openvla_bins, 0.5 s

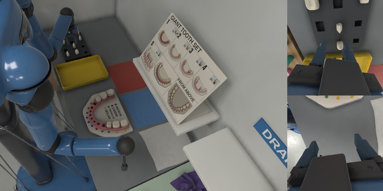R -119 259 1173, -22 25 94, 94 -21 27, 94. L -479 -358 1605, -10 58 81, 98 -9 19, 42. Base. Camera 1252, 10 -57 -81

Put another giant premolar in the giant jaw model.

128 128 128 128 128 128 255 70 91 151 133 100 90 115 128 128 128
